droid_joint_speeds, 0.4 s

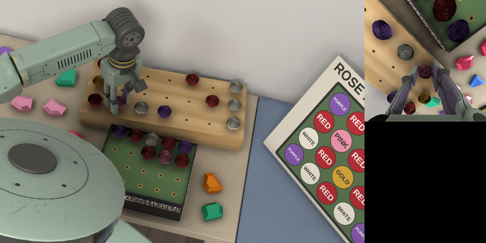R joints -81 103 79 106 74 96 81, 649 205 86, 0 0 -100, -95 32 0, 31. Torso joints 535. Base. Camera -137 -300 1261, 56 23 -79, 54 -83 13

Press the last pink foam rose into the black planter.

[-0.01, 0.18, -0.26, -0.05, -0.24, 0.19, -0.02, 0.81, 0.000, 0.000, 0.000, 0.000]
